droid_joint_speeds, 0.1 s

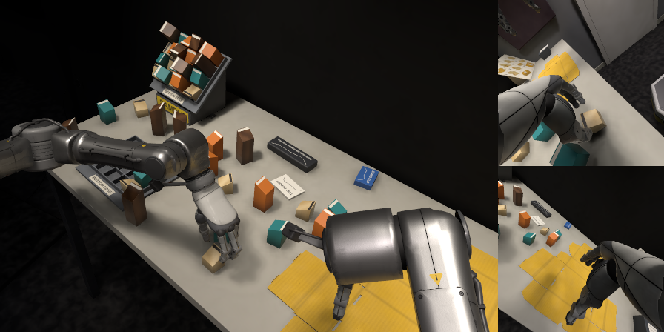R joints 41 96 -21 115 -96 73 -144, 523 -380 264, 0 0 -100, 100 0 0, 104, tips 9 -10 133, 25 112 135, 6 113 135, -11 113 131. L joints 63 31 -57 105 84 -68 -20, 560 -66 68, 0 0 -100, 15 99 0, 52, tips 13 -17 134, 26 -85 136, 7 -85 135, -11 -44 71. Torso joints 651. Base. Camera 97 -459 830, 63 43 -65, 60 -80 5

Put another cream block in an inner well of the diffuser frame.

[0.00, -0.01, 0.00, 0.00, -0.01, 0.00, 0.00, 0.00, 0.000, 0.000, 0.000, 0.000, 0.000, 0.000, 0.000, 0.000, 0.000, 0.000, 0.000, 0.000, -0.12, -0.05, -0.08, -0.10, -0.07, 0.07, -0.17, 0.54, 0.003, -0.025, 0.000, 0.000, 0.031, 0.000, 0.000, 0.024, 0.000, 0.000, 0.000, 0.000, 0.001, 0.000, 0.000, 0.00]
